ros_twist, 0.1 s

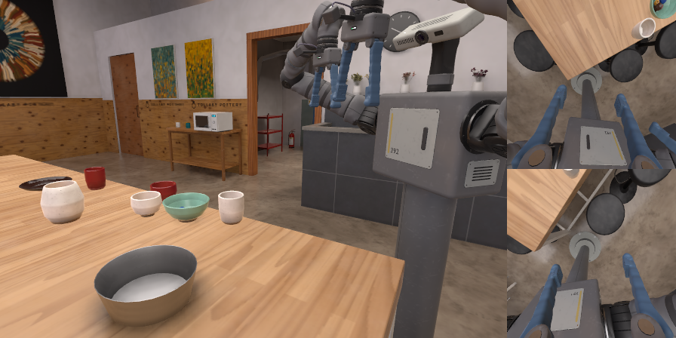R 301 -158 351, 0 0 -100, 0 -100 0, 124. L 374 111 369, 1 -9 -100, 5 -99 9, 100. Camera 766 686 367, -25 -94 -24, -97 26 -1

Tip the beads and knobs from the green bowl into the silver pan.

right_twist: {linear: {x: 0.000, y: 0.000, z: 0.000}, angular: {x: 0.00, y: 0.00, z: 0.00}}
right_gripper: {position: 0.124}
left_twist: {linear: {x: 0.190, y: -0.098, z: -0.088}, angular: {x: -0.28, y: -0.09, z: 0.16}}
left_gripper: {position: 0.083}
